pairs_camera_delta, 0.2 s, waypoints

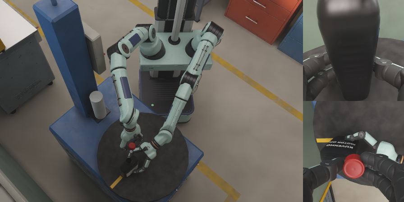R -112 247 1525, -2 63 77, 74 -51 44, 27, tips 0 -27 176, 15 21 177, -15 25 177. L -118 395 1672, -73 68 6, -62 -70 34, 50, tips 0 36 176, 15 -37 178, -15 -36 178. Camera 1726, 5 -47 -88

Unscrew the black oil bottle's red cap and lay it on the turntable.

R: position x=+0 y=-1 z=+0 rotation rx=+0.0 ry=-0.1 rz=-0.1 grip=-15 thumb thumb_x=+0 thumb_y=+20 thumb_z=-7 index index_x=+0 index_y=-14 index_z=-5 middle middle_x=+0 middle_y=-17 middle_z=-6 | L: position x=+0 y=-1 z=+0 rotation rx=+0.1 ry=-0.1 rz=-0.1 grip=-15 thumb thumb_x=+0 thumb_y=-31 thumb_z=-11 index index_x=+0 index_y=+26 index_z=-7 middle middle_x=+0 middle_y=+25 middle_z=-7
